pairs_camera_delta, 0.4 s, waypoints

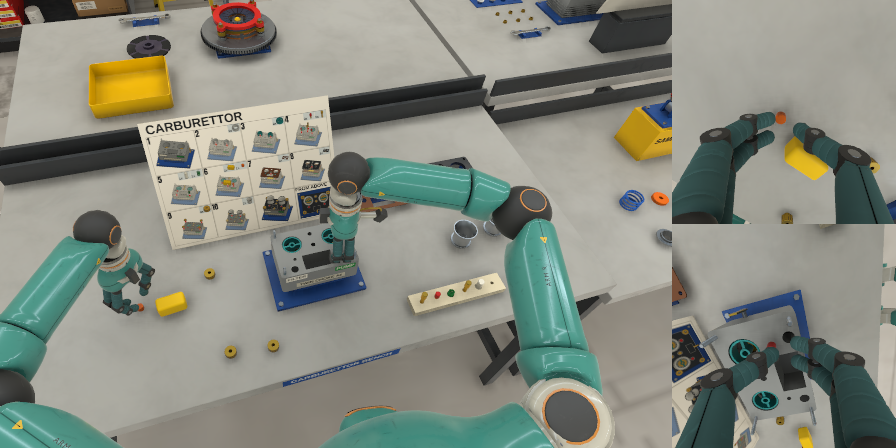R 8 52 967, -6 59 81, 10 81 -58, 12, tips 0 -14 144, 12 15 146, -12 15 146. L -421 154 964, -6 61 79, 51 -66 55, 19, tips 0 19 145, 12 -17 146, -12 -18 146. Base. Camera 932, 6 -60 -80

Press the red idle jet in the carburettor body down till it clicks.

R: position x=-1 y=+9 z=+9 rotation rx=-0.7 ry=+0.0 rz=+0.1 grip=+4 thumb thumb_x=+0 thumb_y=-4 thumb_z=+3 index index_x=+0 index_y=+0 index_z=+0 middle middle_x=+0 middle_y=+1 middle_z=+0 | L: position x=+0 y=+0 z=+1 grip=-1 thumb thumb_x=+0 thumb_y=+0 thumb_z=+0 index index_x=+0 index_y=+0 index_z=+0 middle middle_x=+0 middle_y=+0 middle_z=+0 | base forward=+0 left=+0 turn_left=+0.0
